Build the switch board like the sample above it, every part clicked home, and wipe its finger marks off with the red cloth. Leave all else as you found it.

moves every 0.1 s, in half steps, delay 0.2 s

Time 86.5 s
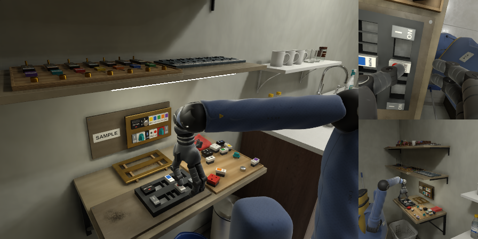C523 R511633409506600494568492428051t500463676i515536678m485536678e619548386

R501530496
R501536496496500497500
R501538496t500500502
R503534494
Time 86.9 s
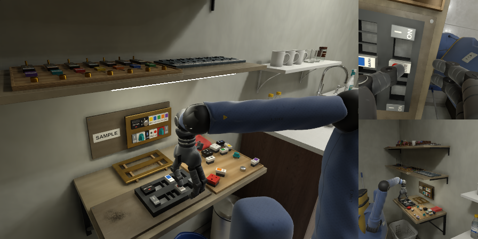C523 R511635409504600496568494427050t500463675i515536678m485536678e622550389

Rt500498503
Rt500498503
Rt500498504
R501530496t500492504i500506500m500505500
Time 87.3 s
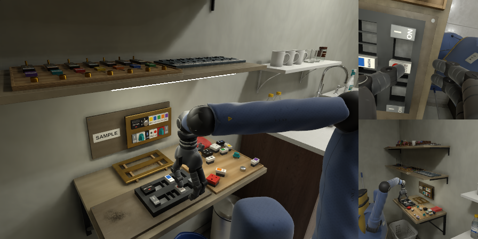C523 R511636409502600498568497427050t500463675i515536678m485536678e624551390

R501514496495500493500t500483503i500512500m500511500
R498498498498500498500t500481503
R500492502500496500500t500479502
R501488504500492500500t500489500m500503500
